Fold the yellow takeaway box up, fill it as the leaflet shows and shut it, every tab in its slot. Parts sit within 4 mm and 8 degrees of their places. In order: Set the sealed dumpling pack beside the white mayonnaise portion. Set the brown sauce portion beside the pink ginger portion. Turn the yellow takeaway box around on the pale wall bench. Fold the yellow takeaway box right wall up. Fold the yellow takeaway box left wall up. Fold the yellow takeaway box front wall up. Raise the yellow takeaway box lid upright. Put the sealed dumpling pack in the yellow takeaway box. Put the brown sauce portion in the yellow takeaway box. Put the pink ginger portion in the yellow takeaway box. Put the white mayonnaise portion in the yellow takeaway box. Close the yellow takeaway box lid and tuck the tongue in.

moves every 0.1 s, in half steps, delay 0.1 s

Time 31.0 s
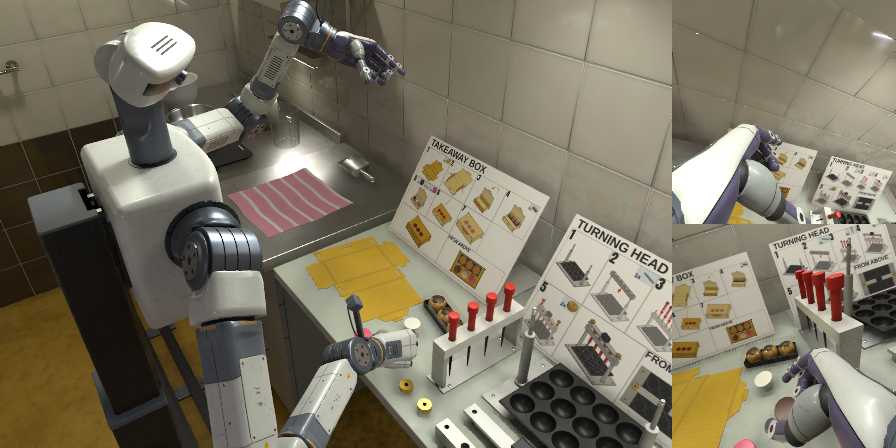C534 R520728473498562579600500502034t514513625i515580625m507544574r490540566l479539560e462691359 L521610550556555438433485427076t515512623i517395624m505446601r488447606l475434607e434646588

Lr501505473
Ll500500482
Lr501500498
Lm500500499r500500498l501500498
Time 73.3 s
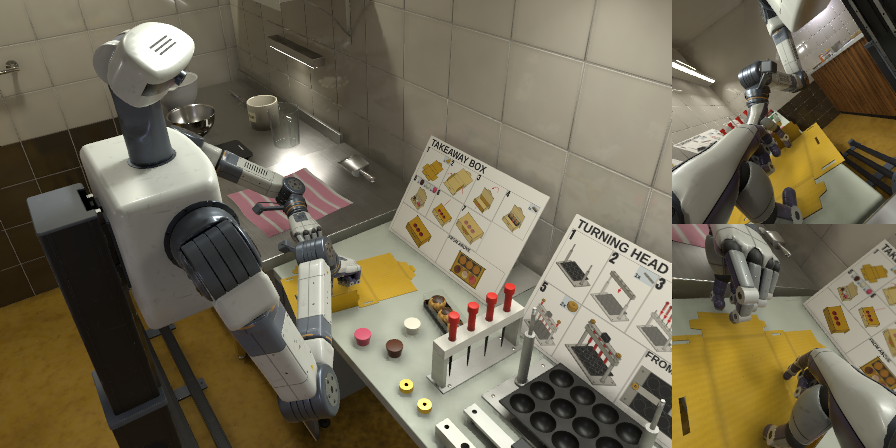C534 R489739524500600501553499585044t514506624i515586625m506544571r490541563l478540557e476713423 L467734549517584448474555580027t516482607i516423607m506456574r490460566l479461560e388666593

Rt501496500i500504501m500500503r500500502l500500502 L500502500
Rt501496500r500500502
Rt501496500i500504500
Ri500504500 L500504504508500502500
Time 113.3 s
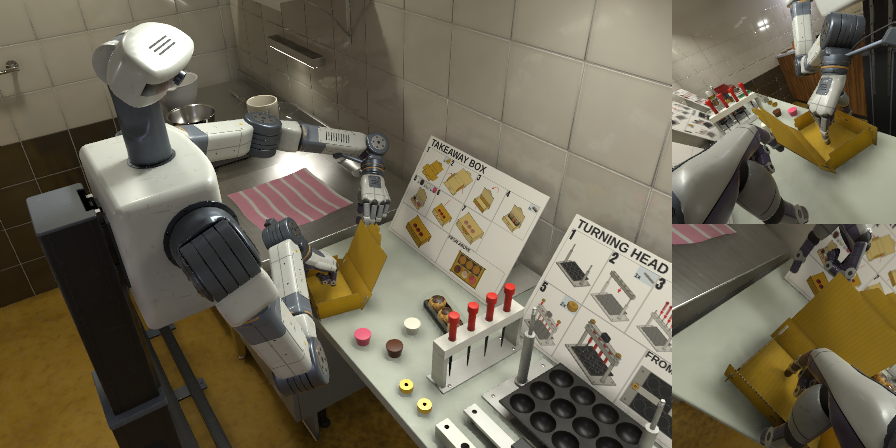C534 R476738528492600496585509552051t515502625i515591626m506544574r491540566l479540559e472712438 L504719563475593474486523596053t515500624i516407626m506457574r490460566l478461559e444655578

L472554466503526504500i500500499
L480548463505524503500
L489538459506522501500i499499499
Ri501503499 L497526456506518501500i499498500e514500485
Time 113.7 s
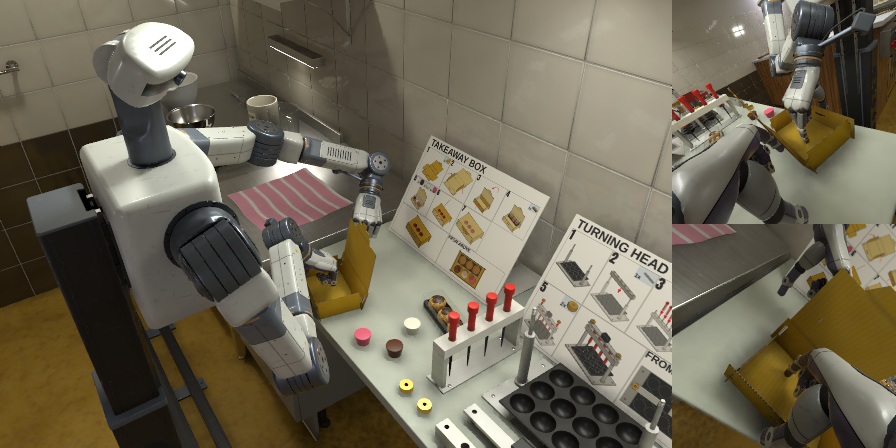C534 R476738528492600496585509552051t515502625i515591626m506544574r491540566l479540559e472712438 L499728557469593480500521598053t515500624i516408625m506457574r490460566l478461559e445659575

L503520454506514501500
L506514461504510500500
L505508478i500498500
L501504494501502498500
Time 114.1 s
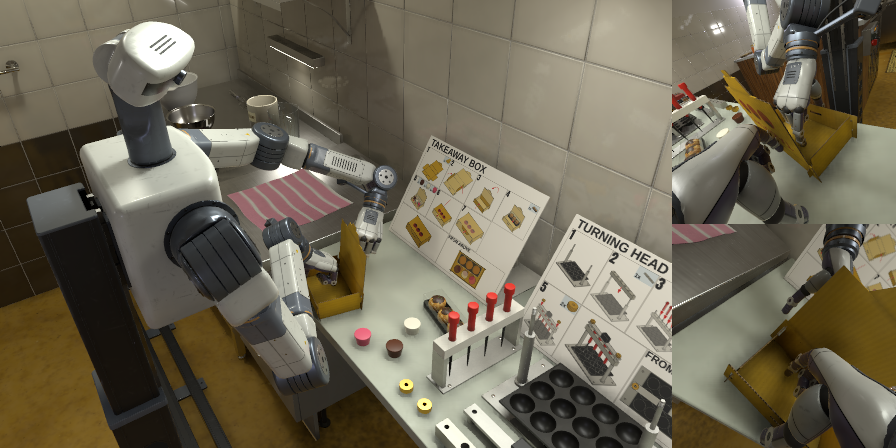C534 R476738528492600496585509552051t515502625i515591625m506544574r491540566l479540559e472712438 L499732549467593487510517598053t515500624i515407625m506457574r490460566l478461559e448659572

hold
Ri500502501
hold
R503512499 L498500499
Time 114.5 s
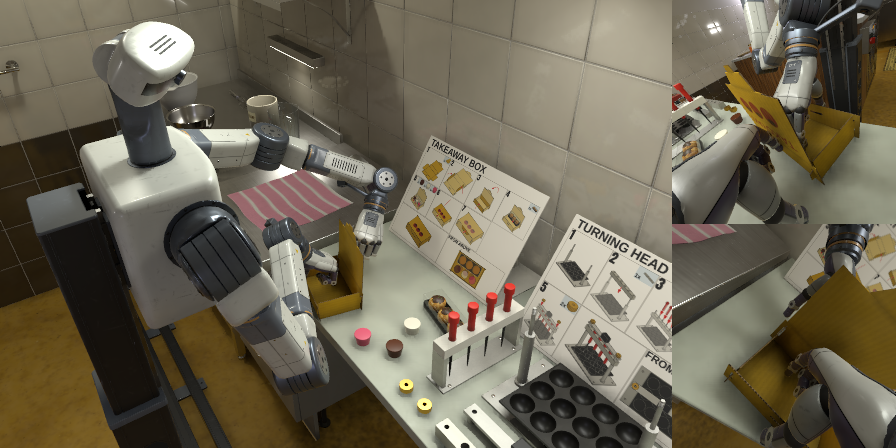C534 R476738528492600496585509552051t515502625i515591625m506544574r491540566l479540559e472712438 L499733548468594488511517598054t515500624i515406625m506457574r490460566l478461559e448659572

R509512500 L495502497
R513510502496502503500 L491502495
R513510502 L488504496i501497500
R514510503i500506499 L487504495i502496500
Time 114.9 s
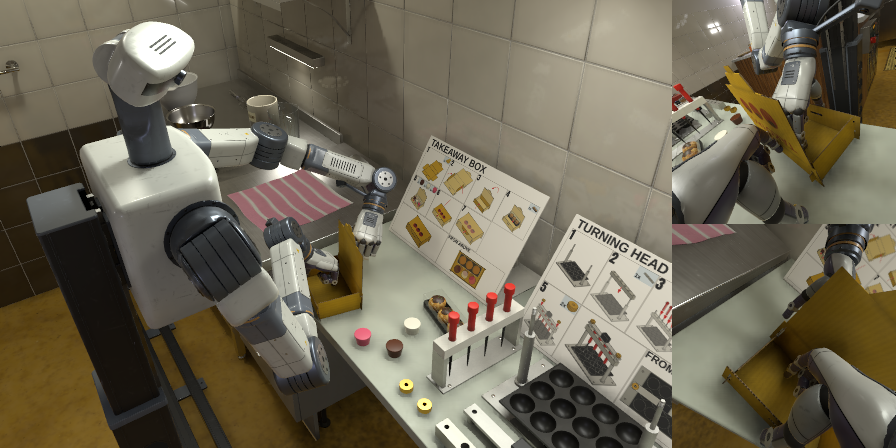C534 R477738528492600496585509551051t515500624i516588626m506544574r491540566l479540559e472712439 L498732547468594488510517598053t515500624i513408625m506457574r490460566l478461559e447659574

R517508502t499503500i499508499 L487504494
Rt500504500i499510499 L491506495i504495499
R511508501t500505500i499510498 Li505493499
R505508498t499506500i499510498 L496506498i506493499
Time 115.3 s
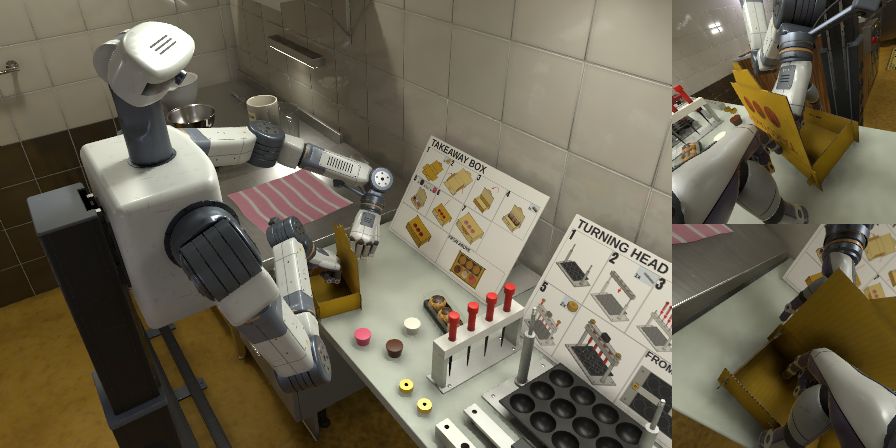C534 R478738529492600495585509551052t516499624i515588626m506544574r491540566l479540559e473712439 L497732547468594487509517598052t515500624i512409625m506457574r490460566l478461559e445659575

R502506496i499510498 L500506500i506492500
R504504496499498502500t498506501 L502506501501500503500i507492500
R511504496499494502500 L503504504501496503500
R524504497499484502500i500502500 L506504505500488500500i505494499
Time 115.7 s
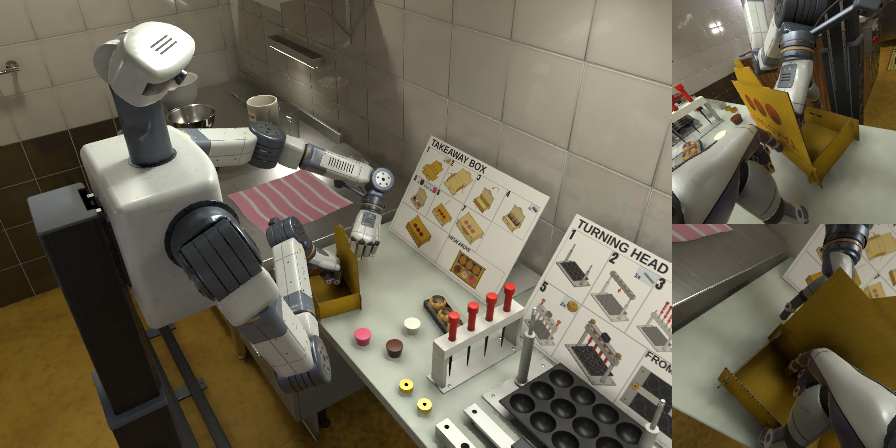C534 R478738528492600495585510552054t516501624i514596624m506544574r491540566l479540559e473712439 L497733547468594487509517598054t515500624i515406626m506457574r490460566l478461559e446659575

R536504496499478502500t498507501i500499501 L511502510500480500500
R547504497499470502500i501498501 L513502513499472502500i503495499
R551504497497466501500t499508501i500496501 L517502515499468502500e481498515
R555504494497464501500i500495501 L516502513499466502500e479494519
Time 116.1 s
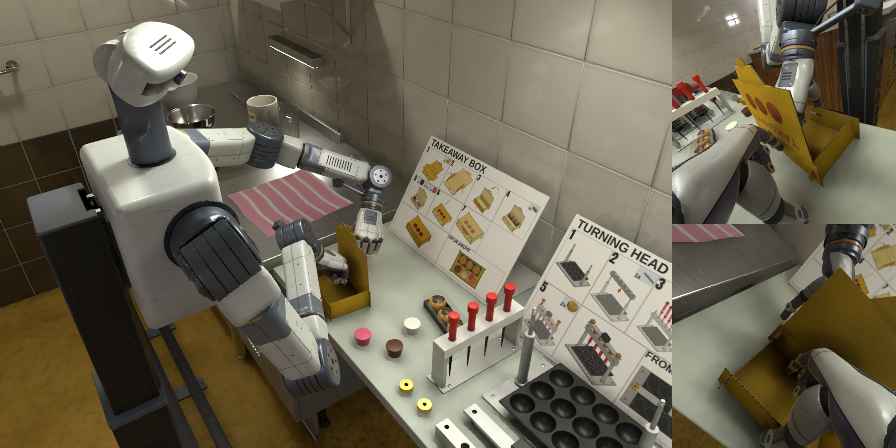C534 R483738528492600494577510563055t515500624i514597625m506544574r491540566l479540559e478711435 L500733549470594483495516599054t515500624i516406625m506457574r490460566l478461559e444660576

R556504495499462502500t500509501i501494501 L517502511500464500500
R552504495499464502500i501493501 L514502507500466500500i502495499
R549504496499468502500t500510501i501493501 L513502506498470499500
R539504497499476502500i500493500 L510502503497478501500
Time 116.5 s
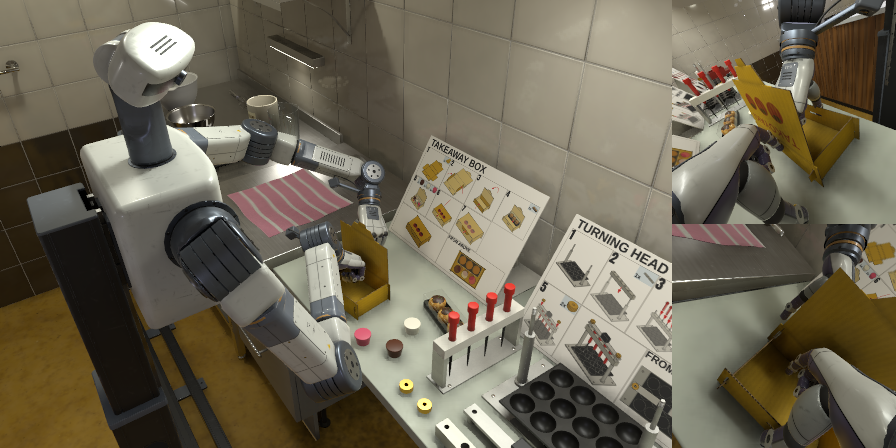C534 R492738527495600492560509580054t515500624i515595625m506544574r491540566l479540559e488708430 L503733551475594477472516595054t515500624i516406625m506457574r490460566l478461559e440659580

R528504498499484502500i500493500 L508502502497484501500
R512502495497490501500t499509501 L509502505500492500500i502495499
R501500489t499509501 L512502511
R496500491i500498501 L511500510i501496500
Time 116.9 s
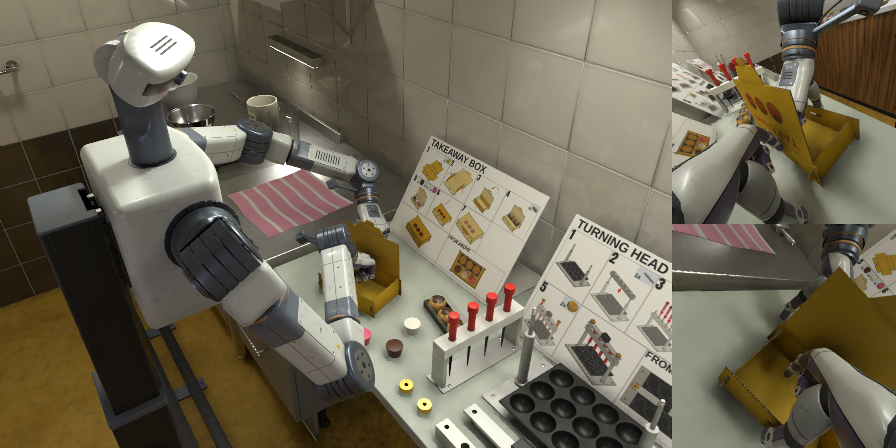C534 R497738526496600492549509587046t515505625i515589625m506544574r491540566l479540559e493706427 L506733552478594473460516590055t515500624i516404625m506457574r490460566l478461559e437660581

R498500495499500502500t500503500i500501500 L506500505
Rt500497500i500502500 Li498503501
R500502500t500494499i500502500 Li498505501
Rt500493499
